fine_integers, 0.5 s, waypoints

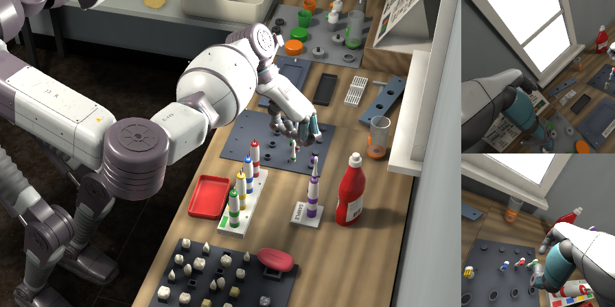R 648 240 70, -1 -1 -100, 99 -15 -1, 14, tips 24 34 133, 26 83 135, 9 54 93. L 513 652 318, 0 0 -100, -100 0 0, 119, tips 21 13 152, 30 -130 154, 6 -130 154. Camera 1278 -934 1269, -41 60 -68, 83 55 -2
64781,23967,7004,-23824,-20475,186,1377,2380,3433,13329,2570,8260,13530,889,5439,9300,51312,65249,31762,-22213,22214,-4,11900,2138,1349,15195,2990,-12959,15360,575,-13010,15448

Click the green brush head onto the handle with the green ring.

64855,23855,5973,-23754,-20417,46,808,2488,3833,13206,2676,7855,13409,816,5335,8872,51318,65245,31767,-22212,22215,-11,11900,2138,1349,15195,2990,-12959,15360,575,-13010,15448
